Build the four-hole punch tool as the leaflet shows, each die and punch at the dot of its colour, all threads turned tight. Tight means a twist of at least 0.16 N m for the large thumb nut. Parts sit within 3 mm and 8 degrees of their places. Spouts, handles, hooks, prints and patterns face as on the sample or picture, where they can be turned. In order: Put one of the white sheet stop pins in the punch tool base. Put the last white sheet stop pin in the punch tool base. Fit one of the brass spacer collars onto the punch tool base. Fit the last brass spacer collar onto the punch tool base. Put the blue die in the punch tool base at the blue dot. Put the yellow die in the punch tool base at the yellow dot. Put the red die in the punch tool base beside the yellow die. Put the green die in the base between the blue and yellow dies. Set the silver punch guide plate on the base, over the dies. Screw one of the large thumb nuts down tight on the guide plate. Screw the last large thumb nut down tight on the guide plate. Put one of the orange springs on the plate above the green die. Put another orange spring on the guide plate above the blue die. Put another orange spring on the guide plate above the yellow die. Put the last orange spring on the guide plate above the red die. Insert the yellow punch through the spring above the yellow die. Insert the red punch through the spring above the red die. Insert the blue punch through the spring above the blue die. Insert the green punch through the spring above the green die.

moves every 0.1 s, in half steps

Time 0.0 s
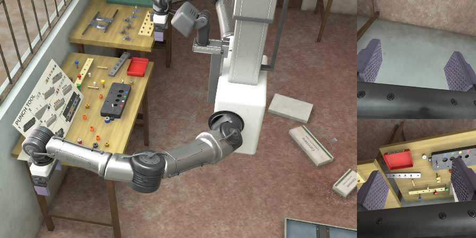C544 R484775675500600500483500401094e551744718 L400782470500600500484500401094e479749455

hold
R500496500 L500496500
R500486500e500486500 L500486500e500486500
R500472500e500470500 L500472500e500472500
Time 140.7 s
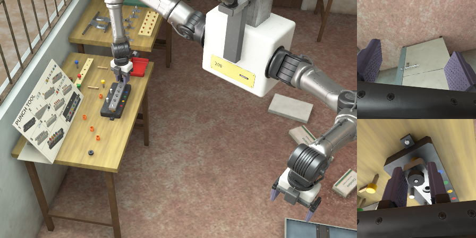C544 R437838667500600500590500456032e439711682 L580747424500600500578500438094e632714486

R500500500500480500500
hold
hold
R500500500500502500468
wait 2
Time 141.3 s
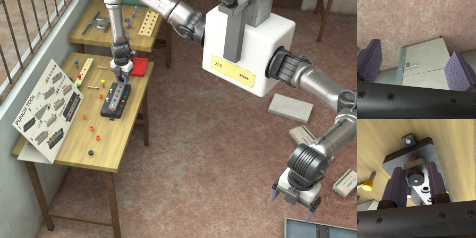C544 R437838667500600500592500460032e438711681 L580747424500600500578500438094e632714486

hold
hold
hold
hold
hold
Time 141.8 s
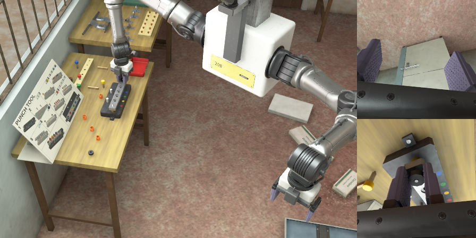C544 R437838667500600500592500460022e438711681 L580747424500600500578500438094e632714486

R500500500500512500500
R500500500500534500500
R500500500500560500500
R500500500500586500500
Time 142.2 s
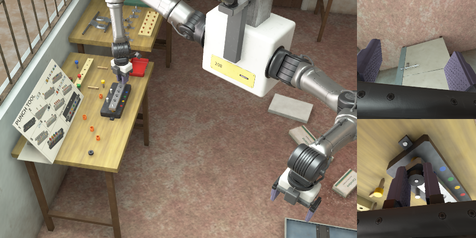C544 R437838667500600500574500432022e439712684 L580747424500600500578500438094e632714486

R500500500500602500500
R500500500500608500500e518512542
R500500500500606500500
R500500500500606500500
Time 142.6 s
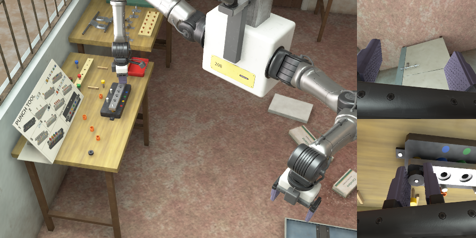C544 R437838667500600500503500400022e443714693 L580747424500600500578500438094e632714486

R500500500500608500500
R500500500498608499500
R500500500498606499500
R500500500498608499500
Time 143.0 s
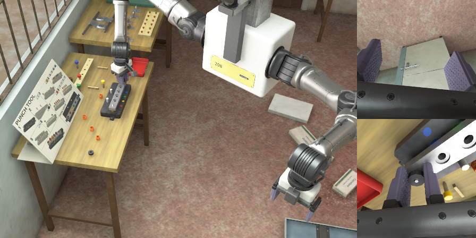C544 R437838667500600500430500429022e447718700 L580746424500600500578500438094e632714486

R500500500500608500500
R500500500500608500500
R500500500500608500500
R500500500500608500500
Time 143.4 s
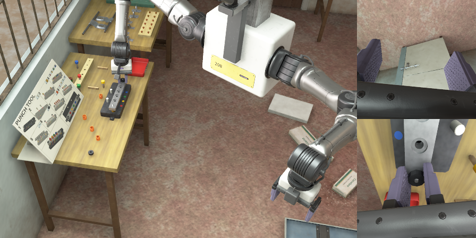C544 R437838667500600500400500502022e449720704 L580747424500600500578500438094e632714486

R502500501500608500500
R502498501500606500500
R502498501500608500500
R502498501500608500500
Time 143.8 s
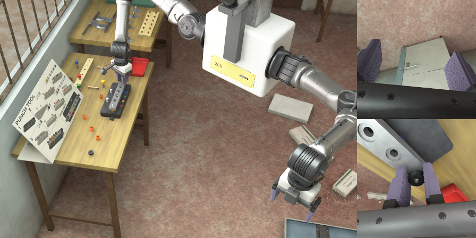C544 R437838667500600500432500574022e451722707 L580747424500600500578500438094e632714486

R502498501500608500500
R502498501500608500500
R502498501500608500500
R502498501500608500500
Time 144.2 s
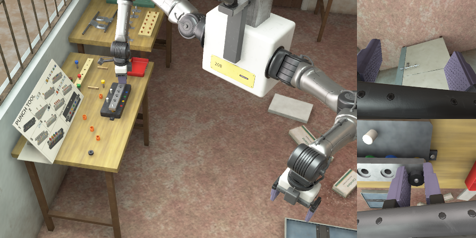C544 R437838667500600500506500600022e453724709 L580747424500600500578500438094e632714486

R502498501500608500500
R502498501500608500500
R500498500500610500500
R499498502500608500500
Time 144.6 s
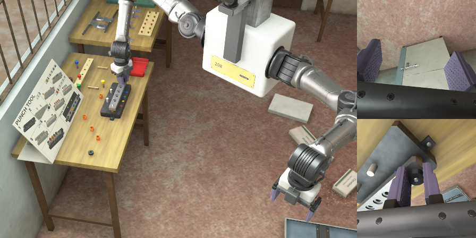C544 R437838666500600500576500565021e454725711 L580746424500600500578500438094e632714486

R499498502500596500500
R499498502500578500500
R500500500500482500500
hold
